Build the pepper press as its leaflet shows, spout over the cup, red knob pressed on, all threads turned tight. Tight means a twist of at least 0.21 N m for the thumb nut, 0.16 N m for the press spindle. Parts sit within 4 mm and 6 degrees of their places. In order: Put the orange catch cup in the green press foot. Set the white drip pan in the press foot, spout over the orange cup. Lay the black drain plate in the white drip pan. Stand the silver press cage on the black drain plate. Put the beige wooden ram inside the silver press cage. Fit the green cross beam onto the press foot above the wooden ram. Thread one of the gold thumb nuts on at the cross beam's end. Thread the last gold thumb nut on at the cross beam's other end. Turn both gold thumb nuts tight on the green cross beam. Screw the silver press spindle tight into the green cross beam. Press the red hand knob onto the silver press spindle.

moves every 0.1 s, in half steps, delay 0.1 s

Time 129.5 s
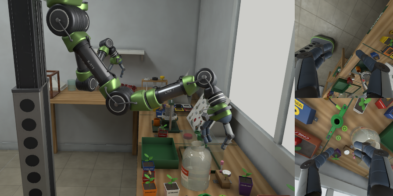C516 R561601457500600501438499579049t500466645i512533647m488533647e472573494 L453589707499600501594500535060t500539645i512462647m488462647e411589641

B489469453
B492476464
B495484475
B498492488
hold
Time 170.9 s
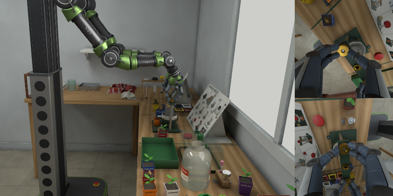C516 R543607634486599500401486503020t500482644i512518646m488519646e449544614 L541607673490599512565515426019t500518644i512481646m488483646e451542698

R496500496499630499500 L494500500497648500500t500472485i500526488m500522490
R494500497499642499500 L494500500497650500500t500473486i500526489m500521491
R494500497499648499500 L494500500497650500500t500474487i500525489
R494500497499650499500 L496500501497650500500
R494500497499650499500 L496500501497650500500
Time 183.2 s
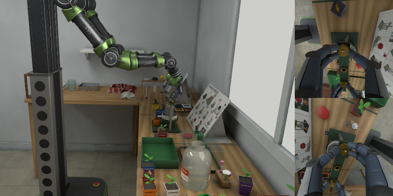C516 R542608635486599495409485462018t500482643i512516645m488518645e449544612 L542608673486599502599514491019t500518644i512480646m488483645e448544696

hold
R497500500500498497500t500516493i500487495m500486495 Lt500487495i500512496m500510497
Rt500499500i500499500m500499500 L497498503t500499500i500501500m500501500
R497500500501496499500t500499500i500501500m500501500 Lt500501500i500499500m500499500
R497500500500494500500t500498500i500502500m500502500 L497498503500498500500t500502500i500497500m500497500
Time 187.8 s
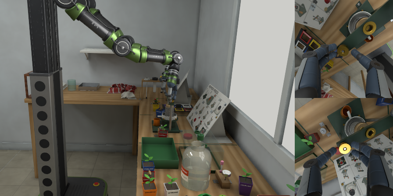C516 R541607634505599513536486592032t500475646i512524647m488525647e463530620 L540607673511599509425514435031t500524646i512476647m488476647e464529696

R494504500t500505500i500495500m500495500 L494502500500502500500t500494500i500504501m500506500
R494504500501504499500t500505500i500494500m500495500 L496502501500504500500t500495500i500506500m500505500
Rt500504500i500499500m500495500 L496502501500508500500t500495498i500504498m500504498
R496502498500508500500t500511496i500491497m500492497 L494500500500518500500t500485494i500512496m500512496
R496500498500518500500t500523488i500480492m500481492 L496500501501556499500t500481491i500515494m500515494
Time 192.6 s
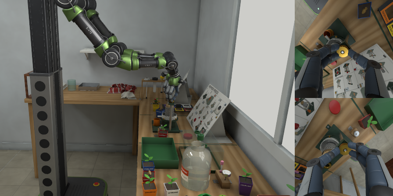C516 R543608635491599490434487426018t500483643i512516645m488520646e450543611 L542608675490599490569514571018t500517644i512481646m488481646e451541693

Ri500469483m500463480
R493496501 Lt500468481i500529486m500530485
Rt500537477i500471484m500464480
Rt500520490i500484493m500480492 Lt500482492i500515494m500516494
R493498501t500499500i500499500m500499500 Lt500499500i500500501m500500501
Rt500499500i500501500m500501500 L494498500t500501500i500499500m500498500
R493500501t500498500i500503500m500503500 Lt500501500i500497500m500497500
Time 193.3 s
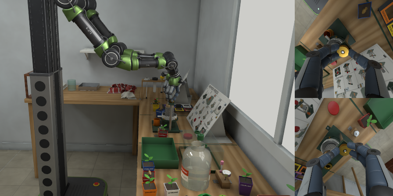C516 R543608635491599490432487427021t500481644i512517646m488521646e450544611 L542608674490599491569513571022t500520644i512480646m488481647e451541693

R493498501t500498500i500503500m500504500 L497498500t500502499i500496499m500496499
R496496501t500493500i500510500m500508500 L497496500t500507500i500492500m500492500
R497482500500498500500t500489501i500513500 L496482501t500519500i500484500m500483500
R499458499500496500500 L491464508t500518501i500486501
R497438497501480501500t500495501i500505500 L480448525501498499500t500511501m500490500
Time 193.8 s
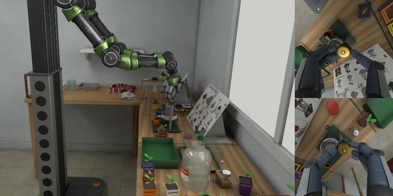C516 R542607635491599490433486427040t500471644i512528646m488529646e450544611 L541607675491599490570514570047t500533645i512469646m488468646e451541693

R492426494504454504500t500499501i500501501 L461442551501496499500
R490432493507430507500 L442442578503494500500
R489444491510414507500m500501500 L429448596503492500500
R487462490510408507500 L421454606504490499500
R487476490510404507500 L417460610504488499500
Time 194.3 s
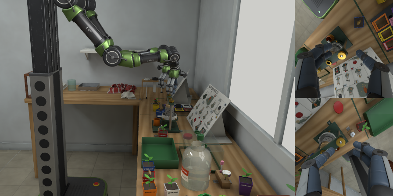C516 R541595634491599490465488407045t500468646i512531647m488530646e454540609 L532596687492599491567512573060t500539645i512462647m488462646e439550700

R487486490510402507500 L417462610504486499500
R489492488511402509500 L418464611504486499500
R492496489511402506500 L418464611504484499500
R500498489510402502500 L417464613506484500500
R516504493509404492500 L416464611506482500500
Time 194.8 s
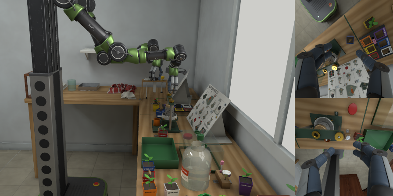C516 R539593631494599491539494408045t500468646i512531647m488530646e463532609 L515588712494600493559509580060t500539645i512462647m488462646e425557708

R533508496506406480500 L417464613506480500500
R544512500503406475500 L416466611504478499500
R547510500501406472500 L418466611504476499500
R541510499496404476500 L418466611503476500500
R531508498493404479500 L423464613506474500500
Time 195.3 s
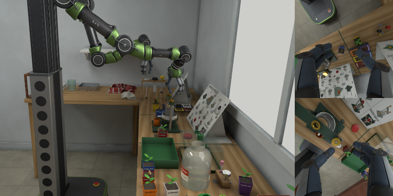C516 R547595631512599495582488445045t500468646i512531647m488530646e471522611 L500582732496600495548506588060t500539645i512462647m488462646e413560713

R523508498489402480500 L427464614506472500500
R516506496486402483500 L431464619506472500500
R509502497483402485500 L432464620504470499500
R504500496482404490500 L431464619504470499500
R496498496479404492500 L428466616504470499500
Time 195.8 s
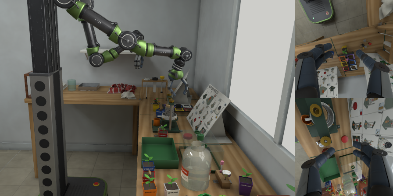C516 R553596630526597501596474509045t500468646i512531647m488530646e471521615 L486575756498600497530504595060t500539645i512462647m488462646e410561716

R489494494479404495500 L423466613504470499500
R478492491477404500500 L417466610504470499500
R466490488476404504500 L413464606504470499500
R452490482476406512500 L412466596504472499500
R440488477476408518500 L416470583504474499500
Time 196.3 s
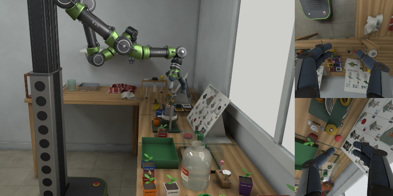C516 R550596629526597504568479570045t500468646i512531647m488530646e462531618 L470568779500600498509502600060t500539645i512462647m488462646e409560722

R427488473477410528500 L428474566504478499500
R414488468478410535500 L442480550503484500500
R417490469481410535500 L460484533503490500500
R430492470487408529500 L476490518
R448496475492406521500
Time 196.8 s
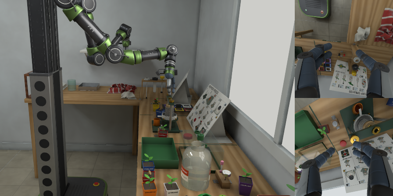C516 R534593623503600499507501600045t500468646i512531647m488530646e450542616 L457564791501600500496500600060t500539645i512462647m488462646e408560725

R465500478497404511500
R476506484500402506500 L497498497
R483514485501402501500
R486526486501402499500
R486542486501402499500
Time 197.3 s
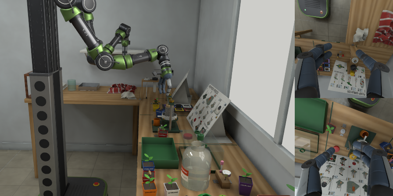C516 R529595620498600499449500586045t500468646i512531647m488530646e437551612 L457564791500600500496500600060t500539645i512462647m488462646e408560725

R488568484503406497500
R489598486503414497500
R492622489503432497500
R493638493501454499500
R494638497501474499500
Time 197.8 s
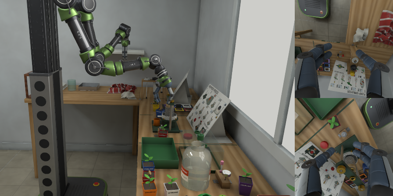C516 R527612618499600499409500542045t500468646i512531647m488530646e427556607 L457564791500600500496500600060t500539645i512462647m488462646e408560725

R496628498
R496608498
R496584498
R497558497
hold
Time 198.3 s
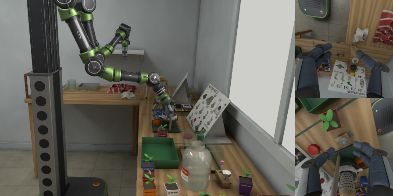C516 R527635618500600500406500535045t500468646i512531647m488530646e429555607 L457564791500600500496500600060t500539645i512462647m488462646e408560725

hold
hold
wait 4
R499500499 L499500496
R500500497
hold
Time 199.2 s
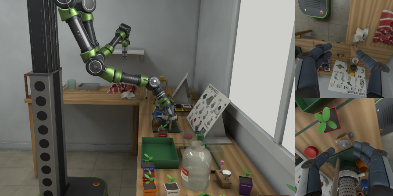C516 R527638618500600500406500535045t500468646i512531647m488530646e430555607 L457564791500600500496500600060t500539645i512462647m488462646e408560725

hold
hold
R497518500500498500500t500504500i500495500m500496500
R497538500t500505500
R497552500t500505500i500494500m500496500
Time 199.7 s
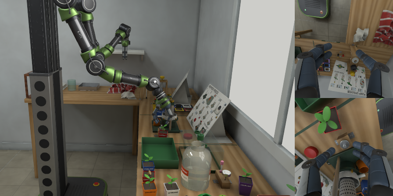C516 R527640618500600500406500535039t500471646i512528647m488528646e431555607 L457564791500600500496500600060t500539645i512462647m488462646e408560725

R499552499t500505500i500494500m500496501
R499538499t500505500i500494500m500496501
Rt500505500i500494500m500495500
Rt500505500i500494500m500494500
Rt500505500i500494500m500494500
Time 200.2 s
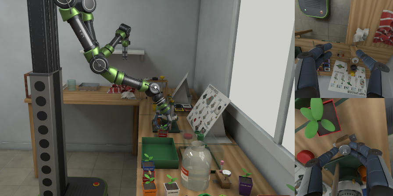C516 R528647618500600500406500534025t500479646i512520647m488522647e435553608 L457564791500600500496500600060t500539645i512462647m488462646e408560725

Rt500505500i500499500m500495500
Rt500500499m500494500
Rt500505498i500495498m500496498
Rt500510496i500491497m500492497
Rt500514495i500488496m500490496
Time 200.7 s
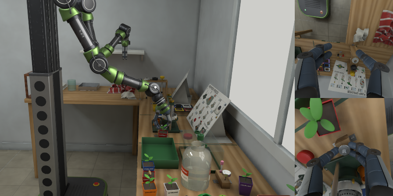C516 R527647618500600500406500534020t500481645i512518647m488518647e435553608 L457564791500600500496500600060t500539645i512462647m488462646e408560725

R499496499
R499476499
R499452499
R499420499
R496396498
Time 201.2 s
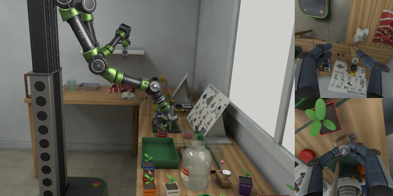C516 R528642618500600500406500535019t500481645i512518646m488518646e432554608 L457564791500600500496500600060t500539645i512462647m488462646e408560725

R496376498
R497366500
R499362501500498500500 L499498499
R501360507500496500500
R504364516500492500500
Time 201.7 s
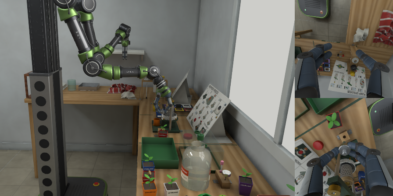C516 R528616618501600500406501534019t500481645i512518646m488518646e426557606 L457564791500600500496500600060t500539645i512462647m488462646e408560725

R508366528500488500500
R516374546500482500500
R524386566501474501500
R534408587501466501500
R540432603501460501500
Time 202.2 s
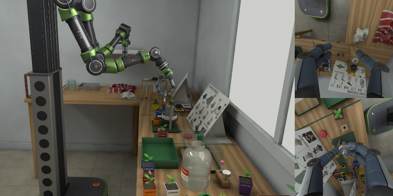C516 R531592628500600500402500521019t500481645i512518646m488518646e432554610 L457564791500600500496500600060t500539645i512462647m488462646e408560725

R544458616500456500500
R547478618500454500500
R542500607500460500500
R532520588501468499500
R520536556501480499500
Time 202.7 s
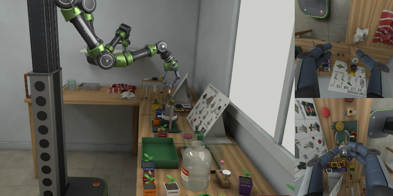C516 R540588651500600499400500492019t500481645i512518646m488518646e443547619 L457564791500600500496500600060t500539645i512462647m488462646e408560725

R508542526
R501530507
hold
hold
hold
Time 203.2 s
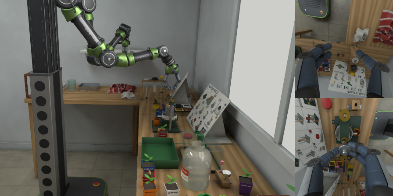C516 R542594654500600500401500488019t500481645i512518646m488518646e444546620 L457564791500600500496500600060t500539645i512462647m488462646e408560725

hold
R499512499500500503500
R500522497
R499526496
R499524496
R497530497
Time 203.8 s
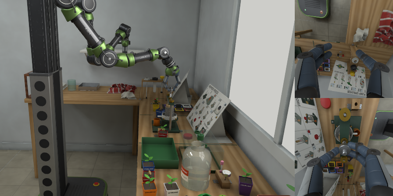C516 R542597654499600500401499488019t500481645i512518646m488518646e444546620 L457564791500600500496500600060t500539645i512462647m488462646e408560725

R497536497
R496538498
R499530499
R499518499
hold
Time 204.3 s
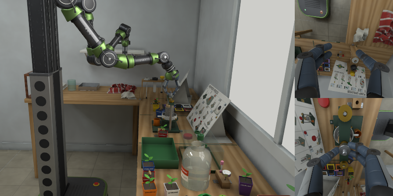C516 R542604654499600500401499488019t500481645i512518647m488518646e444546620 L457564791500600500496500600060t500539645i512462647m488462646e408560725

hold
hold
hold
R497502497501504499500
R497500497500512497500
R497502497500528497500
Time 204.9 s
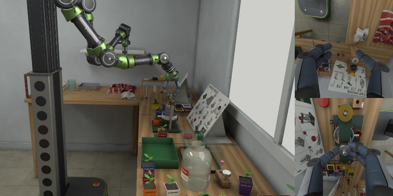C516 R542604654499600500401499489019t500482645i512518646m488518646e444546620 L457564791500600500496500600060t500539645i512462647m488462646e408560725

R497502497500546500500
R497502497501580504500
R499502496503614509500
R499502493507638513500
R499502493510650516500
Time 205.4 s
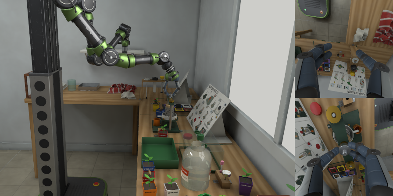C516 R542605654496600503410495544019t500482645i512518646m488518646e450541625 L457564791500600500496500600060t500539645i512462647m488462646e408560725

R497502491515654516500
R495502491519656515500
R493502493520656509500t500510497m500489496
R490502496515654505500
R490502498510654502500
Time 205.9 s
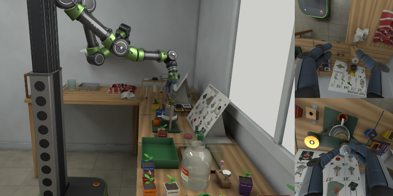C516 R542605653498598519485481597019t500483644i512518647m488519647e462528627 L457564791500600500496500600060t500539645i512462647m488462646e408560725

R492502500506654500500
R491500503504656502500
R491500503501656501500
R493500504501654501500
R496502504501654501500
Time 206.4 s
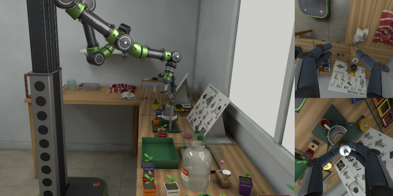C516 R541605654518598513577478560019t500482644i512518647m488518647e467522627 L457564791500600500496500600060t500539645i512462647m488462646e408560725

R497500506503654500500
R498500504503656500500
R498502504503656500500
R501502504503654500500
R503502503501654499500
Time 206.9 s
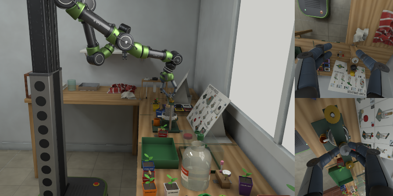C516 R540605655520598491590478462019t500482644i512518647m488519647e466524625 L457564791500600500496500600060t500539645i512462647m488462646e408560725

R504500502501654499500
R503502500501656499500
R504502499503656497500
R506502497503656497500
R504502496501656499500i500488495
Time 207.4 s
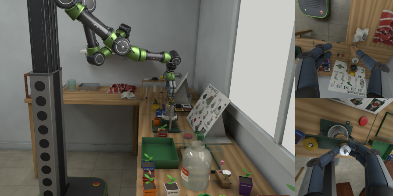C516 R541605655502597478511478403019t500482644i512518647m488519647e461531622 L457564791500600500496500600060t500539645i512462647m488462646e408560725

R504502493501654499500
R504502493500650497500
R502500493500622497500
R500500494500590497500
R499500496500552497500
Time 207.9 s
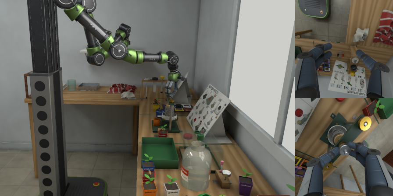C516 R542605655483598487425478438019t500482644i512518647m488519647e457535622 L457564791500600500496500600060t500539645i512462647m488462646e408560725

hold
hold
hold
hold
R497500497499500501500
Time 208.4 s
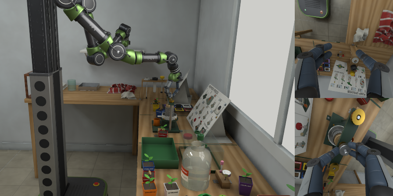C516 R542605655482598490416480451019t500482644i512518647m488519647e456536622 L457564791500600500496500600060t500539645i512462647m488462646e408560725

Rt500509498i500487495
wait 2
R497502497t500505499i500493498m500494498
R497504497500498503500t500500499i500500501m500499500
R497504497500496503500t500499500i500502500m500502500
R497502497500494500500t500497500i500503500m500503500
R496498498500488500500t500496500i500503499m500504500
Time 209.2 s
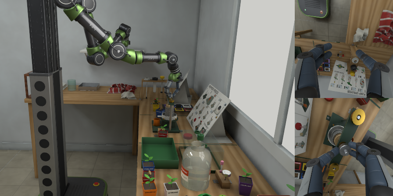C516 R542606655481598489416478450023t500480644i512520648m488520647e457535622 L457564791500600500496500600060t500539645i512462647m488462646e408560725

R496494498500478500500t500494500i500507499m500506499
R494490500500438500500t500494501i500505500m500505500
R493490501500396500500t500496501i500504500m500503500
R491490503500364500500
R493490501500350500500
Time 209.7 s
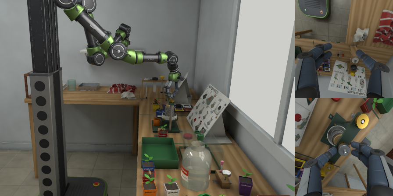C516 R542605655487597482441478423036t500473645i512526647m488526647e458535622 L457564791500600500496500600060t500539645i512462647m488462646e408560725

R493492501503344500500
R493494498503342500500
R493496498503342500500
R492498497501342501500
R492498497501342501500
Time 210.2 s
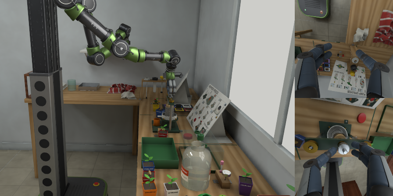C516 R541604654510597479540477411036t500473645i512527647m488526647e462530623 L457564791500600500496500600060t500539645i512462647m488462646e408560725

R492498494501342501500
R493498493501342501500
R493498493500342503500
R493496493500342503500
R495496491499342501500
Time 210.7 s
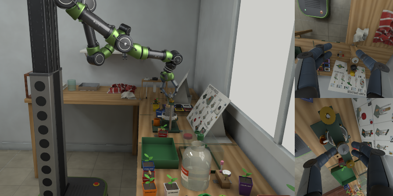C516 R541604654523597499597477496036t500473645i512527647m488526647e467523626 L457564791500600500496500600060t500539645i512462647m488462646e408560725

R496496493499342501500
R497498491499342501500
R499498493499342501500
R499498493499342501500
R502498496497342500500
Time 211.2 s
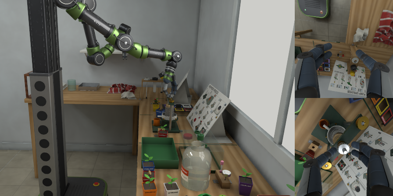C516 R541604653511597520548477585036t500473645i512527647m488526647e465525627 L457564791500600500496500600060t500539645i512462647m488462646e408560725

R502498496499342499500
R503498497499342499500
R501498499499342499500
R503496500499342499500
R500498500499342499500
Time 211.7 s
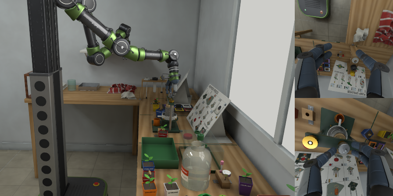C516 R542604654488597519447477581036t500473645i512527647m488526647e459532626 L457564791500600500496500600060t500539645i512462647m488462646e408560725

R501498501499342499500
R500500500500348497500
R501498501500376497500
R501498499500412497500
R500498497500448497500
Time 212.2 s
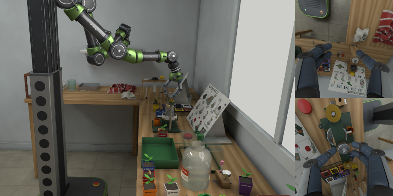C516 R542604654478597499403478498036t500473645i512527647m488526647e457535623 L457564791500600500496500600060t500539645i512462647m488462646e408560725

hold
hold
hold
hold
hold
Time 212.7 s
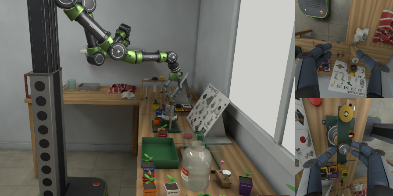C516 R542604654479598496404479482036t500473645i512527647m488526647e456536623 L457564791500600500496500600060t500539645i512462647m488462646e408560725

hold
hold
R496498498
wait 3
R497498497500502500500t500504500i500495500m500496500
R497500497500504500500t500505500i500494500m500495500
R497502497500506500500m500495500
R497502497500506500500t500505500i500495500m500495500
R497502497500508500500t500505499i500495499m500496499
